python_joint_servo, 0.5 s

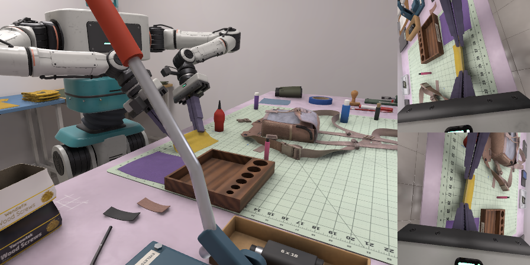R joints 80 41 -92 121 -129 59 -14, 478 -31 37, 46 40 -79, 83 11 54, 2. L joints 90 43 -105 129 -136 63 12, 465 74 37, 54 -28 -79, -84 -11 -54, 2. Torso joints 386. Base. Camera 1060 -543 291, -66 69 -30, 72 70 0
right.servo_j([1.389, 0.709, -1.612, 2.114, -2.246, 1.023, -0.246])
right.gripper.move(0.002)
left.servo_j([1.578, 0.744, -1.839, 2.252, -2.375, 1.096, 0.205])
left.gripper.move(0.002)
torso.move(0.386)
base.move(0.000, 0.000, 0.000)

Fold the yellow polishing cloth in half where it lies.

right.servo_j([1.370, 0.724, -1.641, 2.151, -2.324, 1.010, -0.198])
right.gripper.move(0.000)
left.servo_j([1.546, 0.732, -1.856, 2.283, -2.460, 1.132, 0.254])
left.gripper.move(0.000)
torso.move(0.387)
